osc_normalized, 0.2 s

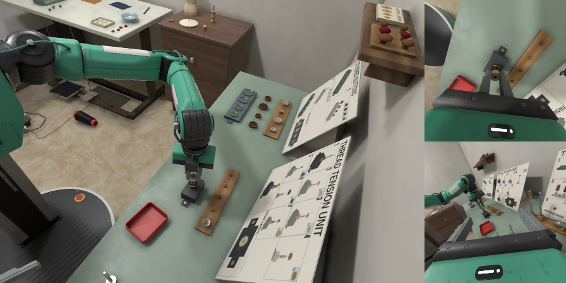R 551 -38 207, 30 95 -7, 94 -30 -17, 110. L 529 378 94, 0 0 -100, 86 50 0, 20. Camera 795 40 695, -37 59 -72, 79 60 8

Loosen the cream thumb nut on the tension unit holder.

[0.000, 0.000, 0.000, 0.000, 0.000, 0.000, -1.00, 0.000, 0.000, 0.000, -0.001, 0.000, 0.010, 1.00]
